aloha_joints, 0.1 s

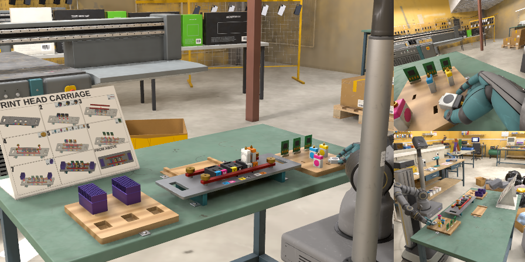R joints -49 -61 -105 120 11 23 -26, 376 -272 849, 54 62 -57, 75 -66 1, 23, tips 13 13 104, 13 62 105, 5 36 62. Torso joints 430. Base. Camera -693 1029 1390, 80 -54 -26, -56 -83 -1
[-0.857, -1.070, -1.830, 2.088, 0.191, 0.406, -0.449, 0.29, 0.013, 0.013, 0.104, 0.013, 0.062, 0.105, 0.005, 0.036, 0.062, 0.430, 0.000, 0.000, 0.000]

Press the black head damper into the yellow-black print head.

[-0.860, -1.074, -1.835, 2.088, 0.189, 0.403, -0.451, 0.22, 0.013, 0.017, 0.105, 0.013, 0.057, 0.105, 0.005, 0.037, 0.062, 0.430, 0.000, 0.000, 0.000]
